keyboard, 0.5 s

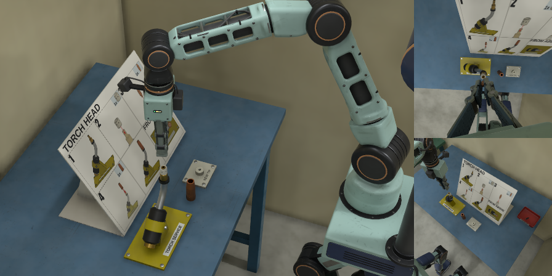R -101 1137 1154, -1 100 -1, 4 1 100, 7. Camera 2217, 0 69 72, 100 0 0

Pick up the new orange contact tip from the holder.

> d1 f34 w2 x7
